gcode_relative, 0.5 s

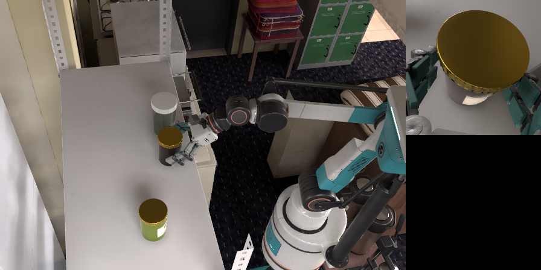R 578 -101 410, 80 -5 -60, -7 -100 -1, 96. Camera 772 734 1502, -22 -61 -76, -97 25 8

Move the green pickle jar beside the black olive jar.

G91 G1 X-34.0 Y12.6 Z63.1 A-0.4 B0.5 C0.1 S102.8
